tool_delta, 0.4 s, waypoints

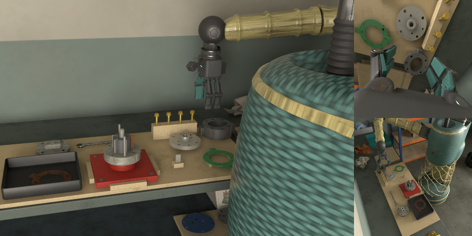R 115 487 1325, -1 100 1, -28 -1 96, 85. Base. Camera 642, 1 38 92, 100 -3 0

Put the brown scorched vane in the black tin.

R593446492500500500472 B500500500
